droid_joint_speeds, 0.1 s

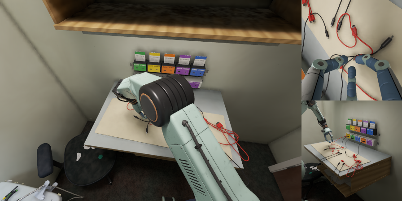R joints -42 52 74 147 -72 143, 474 280 922, 11 -53 -84, -9 83 -54, 19, tips 0 -18 146, 15 9 147, -15 9 147. Torso joints 306. Base. Head 8 50. Camera 46 221 1554, 64 9 -77, 14 -99 0

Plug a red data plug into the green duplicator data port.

[0.07, 0.11, -0.01, 0.36, 0.00, 0.15, 0.86, 0.000, 0.000, 0.000, 0.000, 0.000, 0.000, 0.000, 0.000, 0.000, 0.000, 0.000, 0.000, 0.00, 0.00, 0.00]
